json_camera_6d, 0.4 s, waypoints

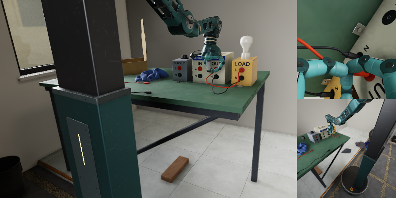R 344 -145 1133, 29 78 56, 51 -62 60, 1, tips 0 -7 133, 7 4 141, -10 6 141. Base. Camera 305, -8 -95 -30
{"arm": {"position": [0.344, -0.145, 1.133], "rotation": [-0.813, -0.109, 0.572, 0.506, -0.617, 0.602], "gripper": 0.001, "thumb": [0.000, -0.007, 0.133], "index": [0.007, 0.004, 0.141], "middle": [-0.010, 0.006, 0.141]}, "base": [0.000, 0.000, 0.000]}

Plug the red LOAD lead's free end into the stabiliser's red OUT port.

{"arm": {"position": [0.354, -0.150, 1.147], "rotation": [-0.814, -0.108, 0.571, 0.504, -0.619, 0.602], "gripper": 0.001, "thumb": [0.000, -0.003, 0.130], "index": [-0.013, -0.008, 0.123], "middle": [0.010, -0.005, 0.123]}, "base": [0.000, 0.000, 0.000]}
